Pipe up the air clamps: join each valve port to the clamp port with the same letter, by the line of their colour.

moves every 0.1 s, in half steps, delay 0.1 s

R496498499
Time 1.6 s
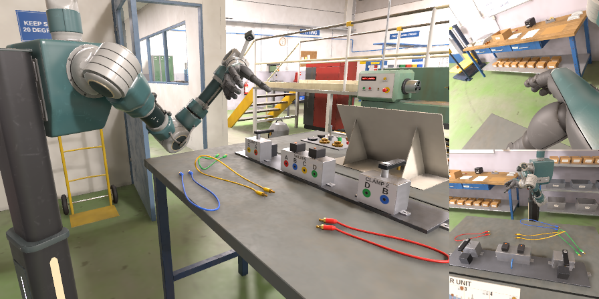C515 R519508450557549434428490431096t515488623i521606624m504606625r487607622l472604602e453547487

hold
Ri501500500r500489501l500498501
Ri502500500m501500500r500458494l502476507
Ri502500500m502500500r502437467l506446496
Rm502500500r503451448l507440468
Rl505463455
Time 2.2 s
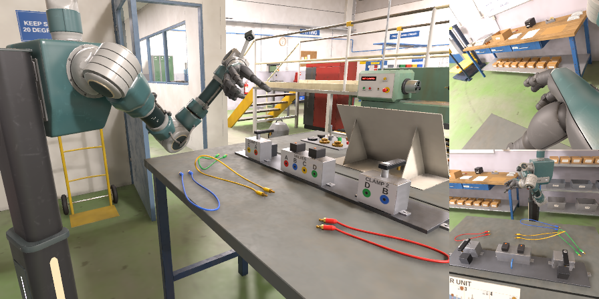C515 R519508450556549434428490431096t515488623i523605624m505606625r489549601l476561605e453547487

Rl501490465
Rl500500486
Ri500498501r500500495l500501494
R504510499t500506501i500491501m500494500e512510489
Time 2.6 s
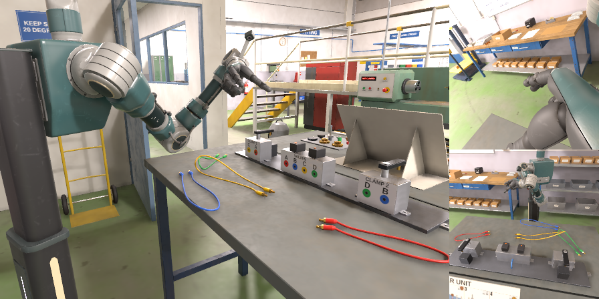C515 R519508450556549434428490431096t515488623i523606624m506606625r490540571l478538563e453547487

R516524496t500511501i500486501m500488500e524522474
R516524494t500512501i501488500m500488500e527522472
R507512496t500513500i501490500m500488500
Rt500512500i500489500m500488500
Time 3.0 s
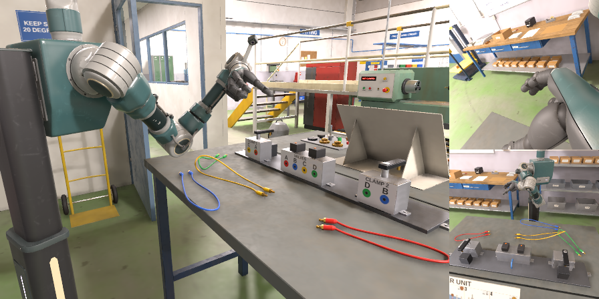C515 R521511450556549434428490431081t515498624i523592626m506596625r490540566l479539560e456550483

Rt500513500i500489500m500488500
Rt500513500i500489500m500488500
Rt500511500i500488500m500488500
Rt500510500i500488500m500488500
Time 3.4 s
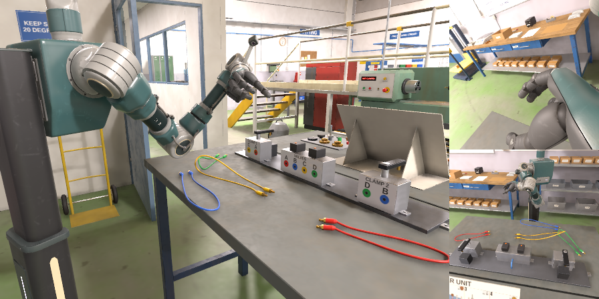C515 R521512450557549434428490431047t515516624i524577626m506579625r490540566l479539560e457551483

R494498498t500509500i500494500m500495500
R494498498t500503500i500496500m500495500
Rt500503500i500499500m500496500
Rt500503499i500497499m500497499
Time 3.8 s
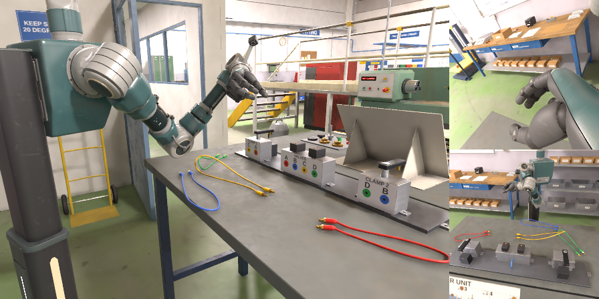C515 R521511449557549434428490431029t515524624i524567626m506569625r490540566l479539560e457551483

Rt501513497i499493498m500494498r500500498l500500498
Rt500503500i500499500m500498500r500500499l501500500
R495498495498502499500t501507498i499497499m500496499r500501498l500500499
R495496488491504502500t499495502i500504501m500503501r500500501l500500501
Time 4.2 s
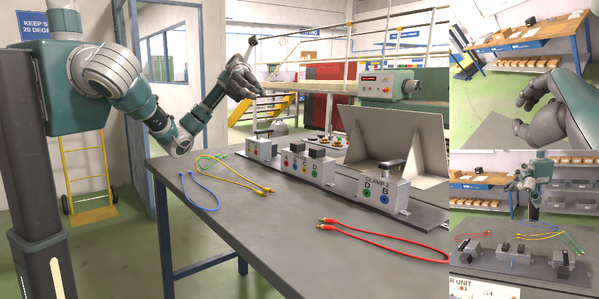C515 R521512449556549434428490431016t516532623i523563624m506564624r490540565l479539559e457551483

R494494477484508504500
R493492467475512507500
R489486457466516509500t500498500
R486480452459522513500e520538452
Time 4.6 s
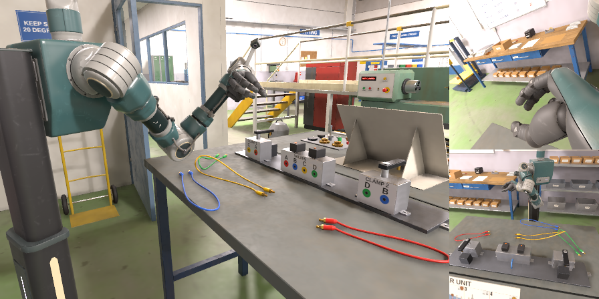C515 R521510445551543426425481437024t515528625i523566625m506567625r490540566l479539560e458553480

R483474451450526515500e523542440
R480468455443532519500e522546431
R475460462438538522500e520546423
R473454471433544525500e521546410
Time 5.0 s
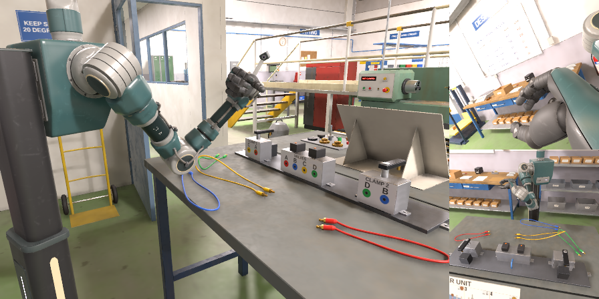C515 R517505435533519407419454462025t515527624i523566625m506567625r490540566l479539560e461562469

R473452486426550525500e519544397
R476454506423558524500e517540388
R480460528421566523500e517534380
R484472548420572519500e516526371
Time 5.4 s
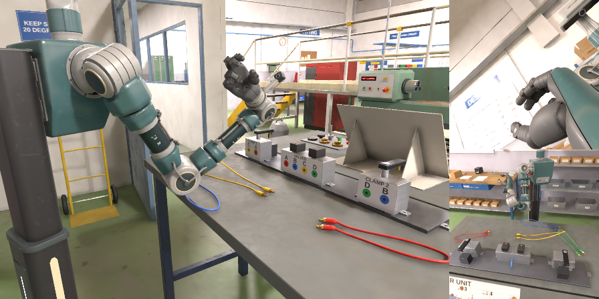C515 R511494432498473404426436520025t515527624i523566625m506567625r490540566l479539560e465571449

R492490564418578512500e514516365
R503510576417582506500e513504360
R514536581416586495500e511492358
R525562580417586485500e513480358
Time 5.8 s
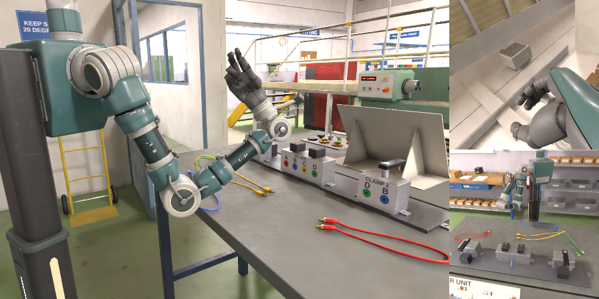C515 R508490446460426447462461584025t515527624i523567625m506567625r490540566l479539560e467574422

R536584572416584472500e512468362
R546604559417578462500e514454371
R556618539418572452500e515444380
R562626517421562442500e517436388
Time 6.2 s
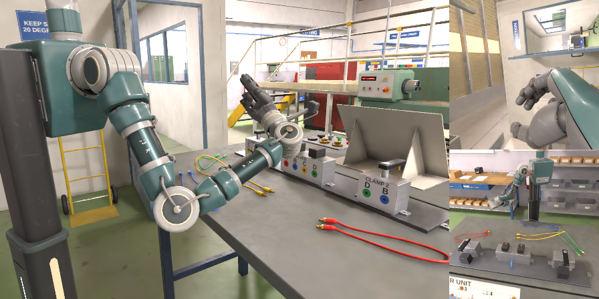C515 R516510465435432534524524594025t515527624i523567625m506567625r490540566l479539560e470566388

R566624496421552436500e518430399
R569616476424542433500e519424412
R571606462427532429500e521422425
R572592452431522428500e522424438
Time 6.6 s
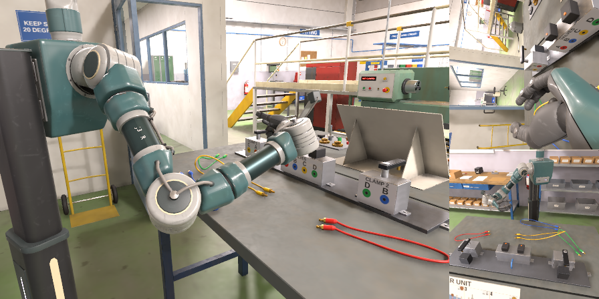C515 R529535466436486576565544563025t515527624i523567625m506567625r490540566l479539560e473555374

R569576447434514431500e523426448
R565558446439506437500e524430461
R560542449444500440500e523438471
R554530455449496446500e522444479
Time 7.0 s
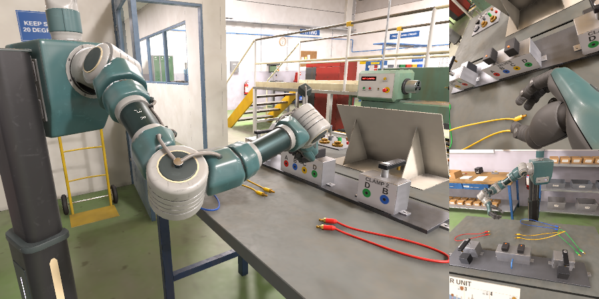C515 R545555455453550573588528538025t515527624i523567625m506567625r490540566l479539560e478539363

R546522461455494454500e521450485
R540512468463492460500e518456488
R532506474470492467500e515464492
R524504482476494474500
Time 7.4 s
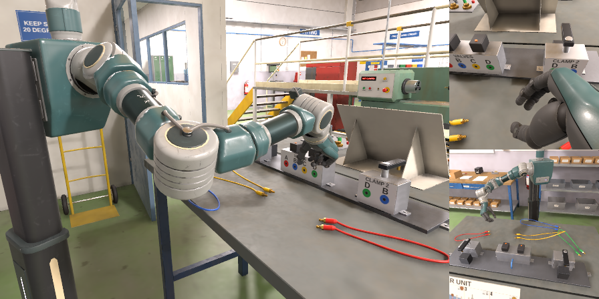C515 R558561444476585547593506537025t515527624i523567625m506567625r490540566l479539560e483527359

R515500490484496483500
R507500496492498491500
hold
R496500499498500499500
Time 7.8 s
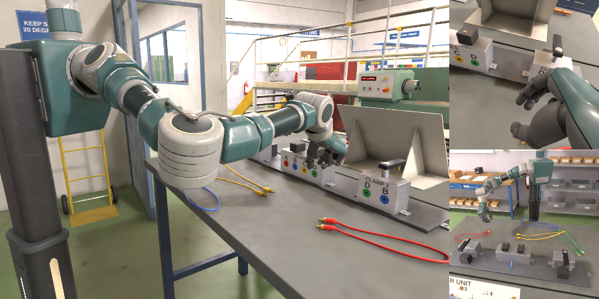C515 R561562442484591538592500539025t515527624i523567625m506567625r490540566l479539560e484525359

R496498499
hold
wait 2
R497498503
hold
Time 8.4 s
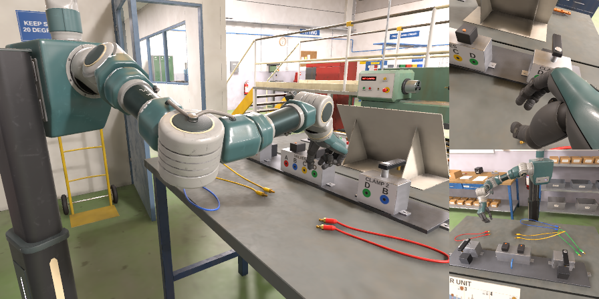C515 R561562441484591537592500539025t515527624i523567625m506567625r490540566l479539560e484525359

hold
hold
hold
B497497503
B493492507
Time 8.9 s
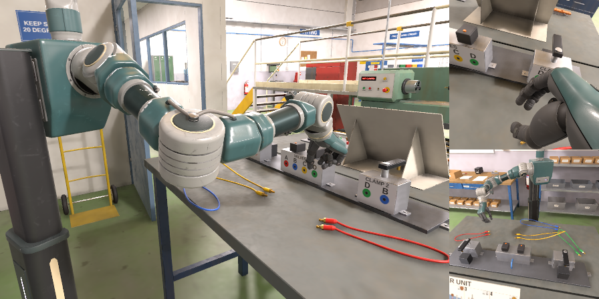C515 R561562442484591537592500539025t515527624i523567625m506567625r490540566l479539560e484525359

B487486513
B482481517
B477476522
B473471526
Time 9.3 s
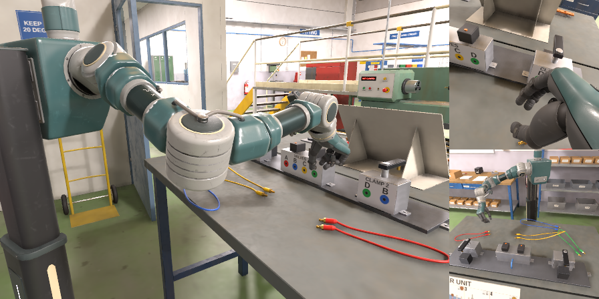C515 R562562440482591537590500543025t515527624i523567625m506567625r490540566l479539560e488525355

B469467530
B466463534
B463459537
B460456540
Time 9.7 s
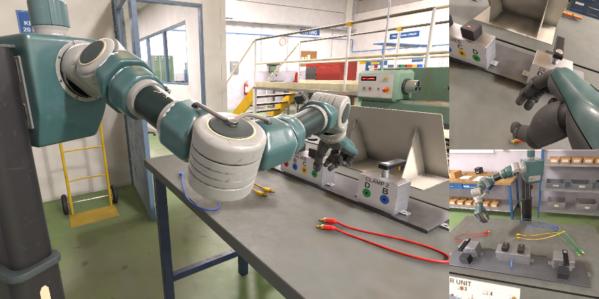C515 R565562437479591535586500551025t515527624i523567625m506567625r490540566l479539560e497525346

B458453542
B456451544
B455449545
B454449546
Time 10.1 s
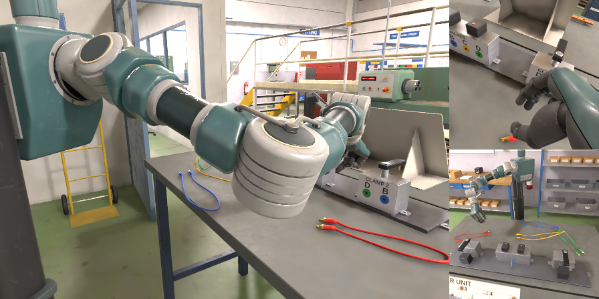C515 R569562432475591532579500561025t515527624i523567625m506567625r490540566l479539560e513525334

B453449547
B454449547
B455450546
B456451544
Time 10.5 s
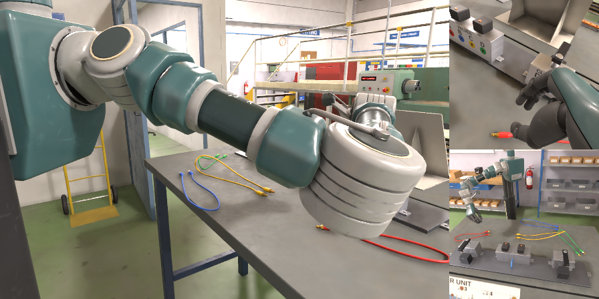C515 R574562427471591528570500571025t515527624i523567625m506567625r490540566l479539560e531525323

B458453542
B460456539
B463460536
B466464533
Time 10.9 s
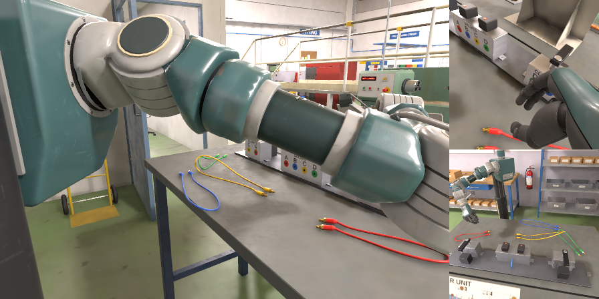C515 R579562424468591525561500579025t515527624i523567625m506567625r490540566l479539560e550525315

B470468530
B474472526
B479477521
B483482517
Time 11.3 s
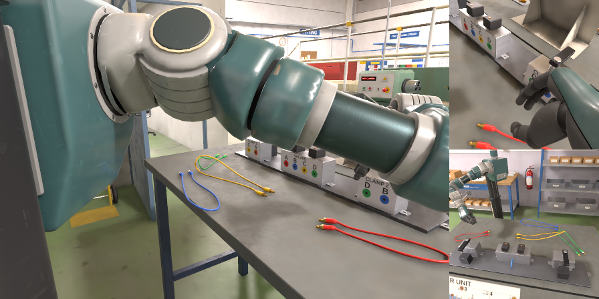C515 R583562422466591522555500584025t515527624i523567625m506567625r490540566l479539560e563525311

B488487512
B493492507
hold
hold
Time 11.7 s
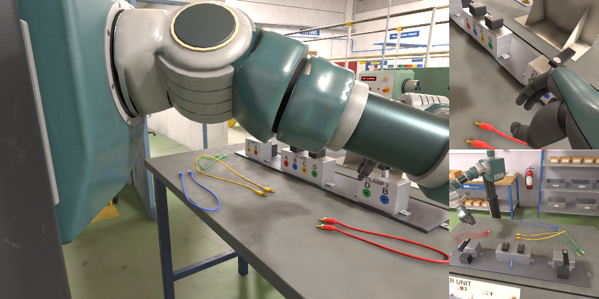C515 R584562421465591521552500585025t515527624i523567625m506567625r490540566l479539560e569525309

hold
hold
hold
R488524507494498490500
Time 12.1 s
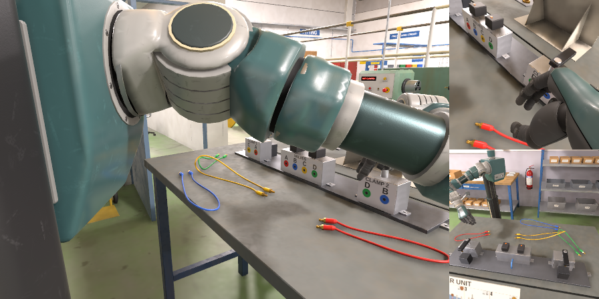C515 R584562422465591521552500585025t515527624i523567625m506567625r490540566l479539560e569525309

R473550515488496482500
R463568521486496477500
R462570523486496475500
R462572525486496475500
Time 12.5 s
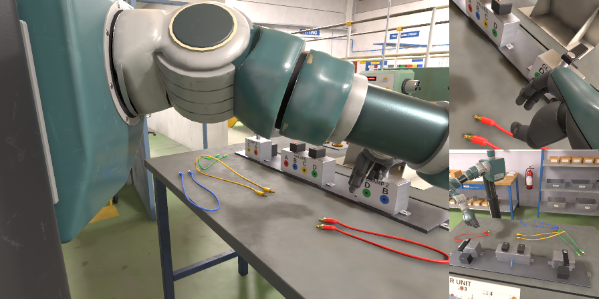C515 R580573425477596513550501586025t515527624i523567625m506567625r490540566l479539560e571522313

R460572524486496475500
R463566519488496478500e517462563
R471556513491496481500e503502547
R476554510492498483500e489548530
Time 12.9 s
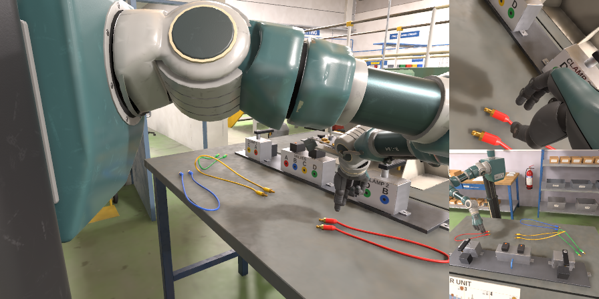C515 R574587429493600503548500588025t515527624i523567625m506567625r490540566l479539560e576514325

R476556510494498486500e483566524
R477554508494498490500t500504500i500496500m500496500
R484544506495498495500t500505500i500495500m500495500
R489532503499500498500t500505500i500495500m500495500
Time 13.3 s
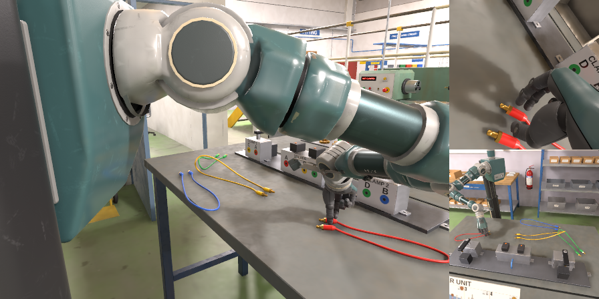C515 R571598430502600499547500588021t515529624i523565626m506565625r490540566l479539560e573525330

R496516499t500504500i500494500m500495500
R497516495t502505500i500495500m500495500
Rt502505500i500494500m500495500
Rt502501500i500499500m500495500
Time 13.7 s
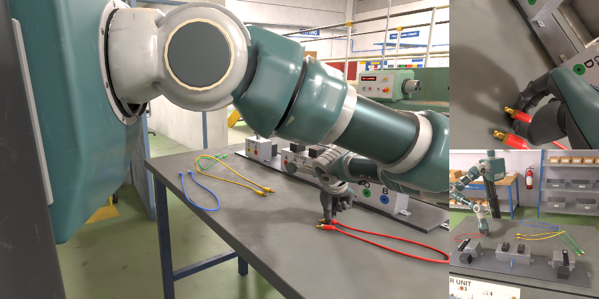C515 R570599431503600499547500589012t513531625i523558626m506559625r490540566l479539560e571528331

R501514498t502504499i500498499m500499499
Rt503515495i499494497m500495497r500501498l500500498
Rt504525491i498489496m500491495r500500497l501500497
Rt505529488i498488495m499489494r500500497
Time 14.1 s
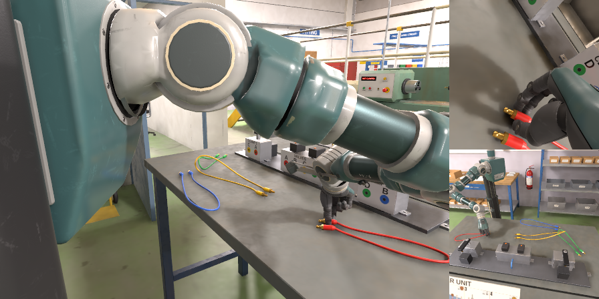C515 R570599431503600498546500589010t513532624i524556625m506557625r490540565l478539558e571528331

Rt504527489r500500497l501501497
Rt504526490r500500497
R499504498r500500497l500500498
R498478499500500500500r500500497l500500498
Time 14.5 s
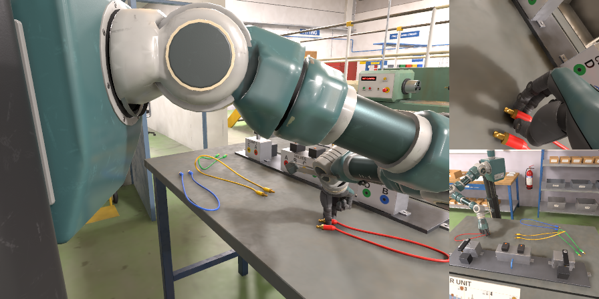C515 R570599431503600499547500589008t513533624i524556625m505557625r490540561l479540555e571528331

R493446509503500505500
R485420529507500512500i497488495m500488494r500501497l500501498
R478420542510506517500e503490518
R476440541510518517500e492522521
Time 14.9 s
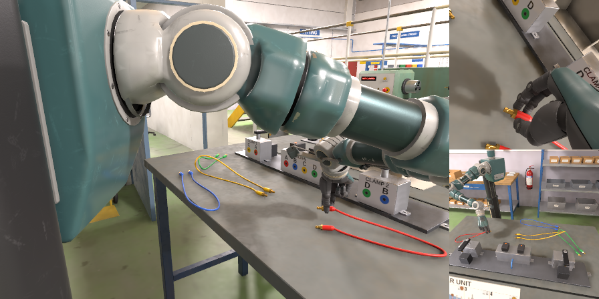C515 R569588435497600501547500588008t513534624i524556625m506557625r491541558l479540553e573523332

R477464531508528517500t505526490r499501499l500501499e484540520
R479482517504536514500
R481492509501538511500
R482498505502538509500r500501499
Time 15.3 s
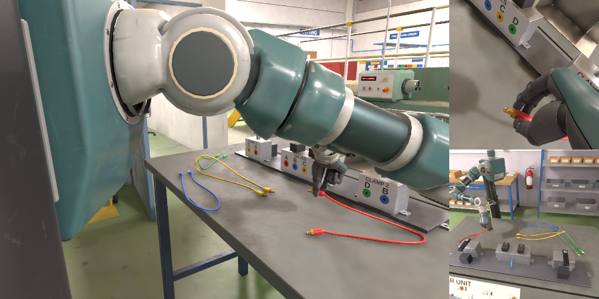C515 R564582441487599508565502576008t513534624i524556625m506557625r490542557l478542551e571529336

R482500505502538507500
R482500503502538507500
R482498505502540507500
R482498505502540507500e473540528
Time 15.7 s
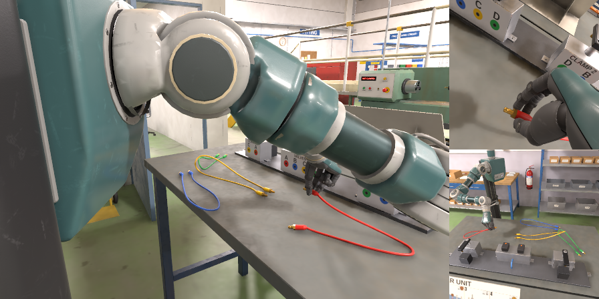C515 R561582443485598513583505556008t513534624i524556625m506557625r490542556l478542551e567537340

R480498505502538507500e471540527
R480498503505538505500e480524528
R482498505505538505500e492504529
R482498505505538505500e499490533
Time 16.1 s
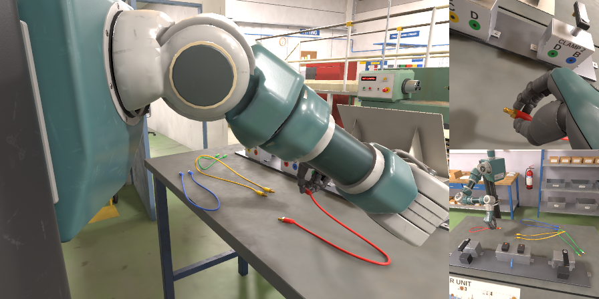C515 R557581445486597520595507531008t513534624i524556625m506557625r490542556l478542551e562544346

R480498505505538505500e500486535
R480498505505538505500e498486535
R480498505505538505500e496488536
R480498505505538505500e496488536
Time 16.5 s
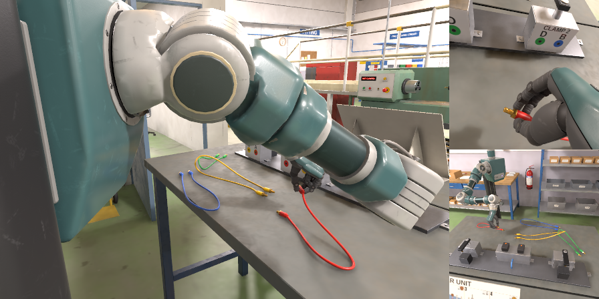C515 R553581447490595528599510501008t513534624i524556625m506557625r490542556l478542551e561541355

R478498504505538504500e495488538
R479498507507538504500e493488538
R477498506507538504500e492488537
R478498504507538504500e489486538
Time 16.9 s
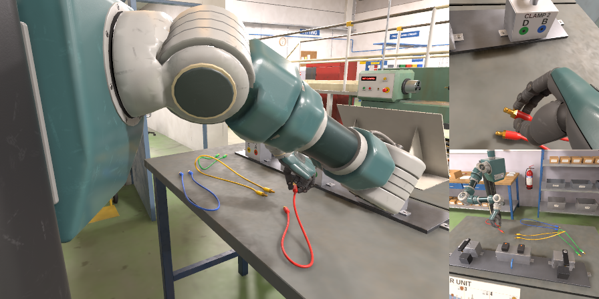C515 R550581448496594535596513474008t513534624i524556625m506557625r490542556l478542551e560539363

R478498504506538502500e489486538
R480498505506540502500e487486540
R479498507506540502500e485488539
R479498507506538502500e483490537
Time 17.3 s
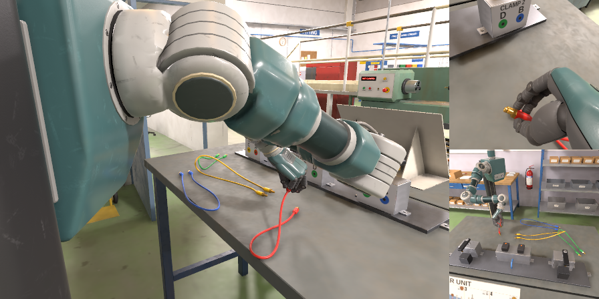C515 R547581450505592539587515452008t513534624i524556625m506557625r490542556l478542551e558537369

R480498505506536500500e482494534
R482498503506530500500e485492529
R487498502504524499500e490492522
R492498500e494494513
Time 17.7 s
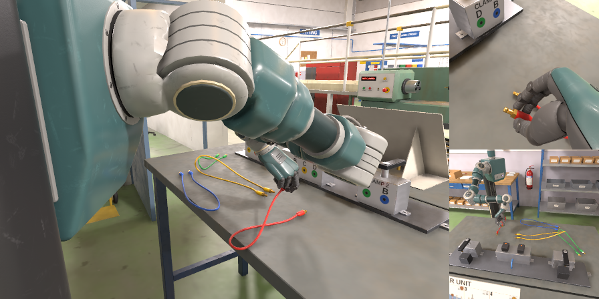C515 R544581451515590541573518434008t513534624i524556625m506557625r490542556l478542551e554535376

Re499496504
hold
hold
B501501500
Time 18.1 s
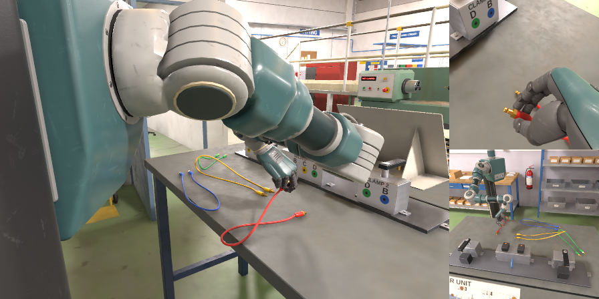C515 R544581451517590540571518432008t513534624i524556625m506557625r490542556l478542551e553534378

B504502499
B508505497
B514509495
B519513494
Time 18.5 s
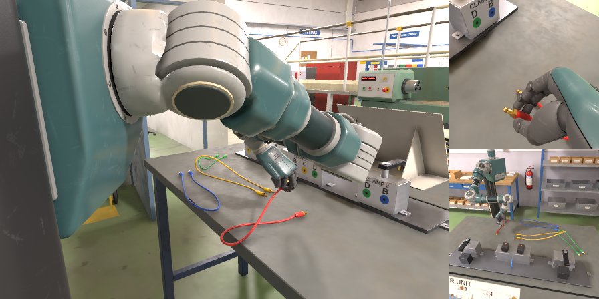C515 R543581453517590540570518431008t513534624i524556625m506557625r490542556l478542551e553534379

B524516493
B529519491
Rt506526490m499487493r500501500 B534522489
B538525487
